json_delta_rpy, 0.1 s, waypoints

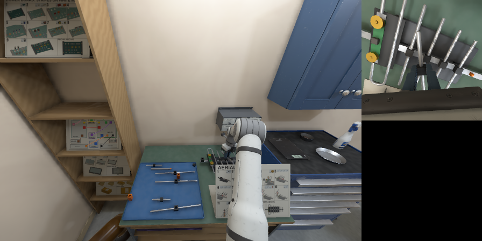R 668 -218 913, 0 1 -100, 44 -90 -1, 17. Base. Camera 14 148 1619, 86 -2 -51, -2 -100 0

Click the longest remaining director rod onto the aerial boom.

{"arm": {"position": {"x": 3.2, "y": -64.1, "z": -3.7}, "rotation": {"roll": -0.6, "pitch": -0.1, "yaw": -11.7}, "grip": 0.00}, "base": {"forward": 0.6, "left": 0.0, "turn_left": 0.0}}
